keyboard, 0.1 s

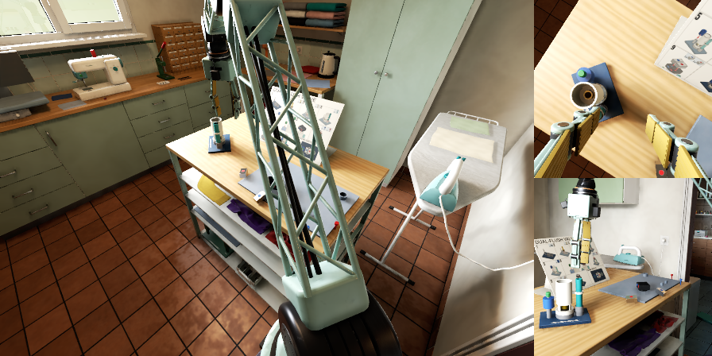R -191 427 1015, 1 100 8, 95 1 -31, 84. Camera 642, 0 64 77, 100 0 0

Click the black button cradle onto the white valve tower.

> d14 r1 s19 e4
